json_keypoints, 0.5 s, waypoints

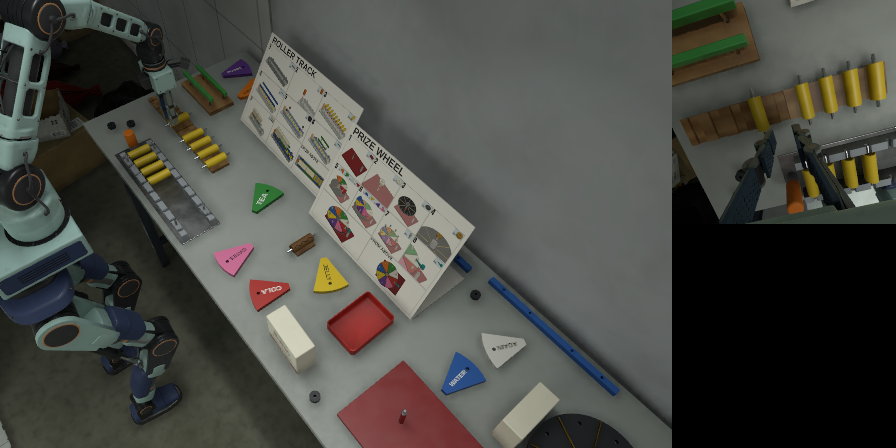R 486 227 85, -1 -1 -100, 0 -100 1, 29. Base. Camera 98 -1052 1223, 38 46 -80, 78 -62 1
{"arm": {"points": [487.2, 228.2, 204.8, 486.5, 252.1, 84.7, 486.4, 202.7, 85.0]}, "base": [0.0, 0.0, 0.000]}

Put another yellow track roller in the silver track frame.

{"arm": {"points": [521.3, 268.2, 190.8, 521.3, 293.3, 70.9, 521.7, 243.8, 70.8]}}
